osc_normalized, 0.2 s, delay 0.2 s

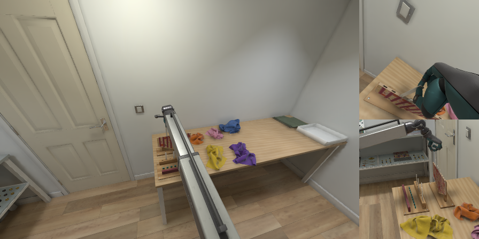R 908 59 1106, -6 0 -100, 99 -9 -6, 0, tips 18 41 103, 20 52 102, 7 33 70, -8 29 65, -17 31 57. Base. Camera 42 150 1694, 83 -20 -51, -23 -97 0

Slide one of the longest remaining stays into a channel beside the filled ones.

[0.005, 0.003, -0.229, 0.005, 0.005, 0.000, 1.00, 0.000, 0.000, 0.000, 0.000, 0.000, 0.000, 0.000, 0.000, 0.000, 0.000, 0.000, 0.000, 0.000, 0.000, 0.000, 0.000, 0.000, 0.000]
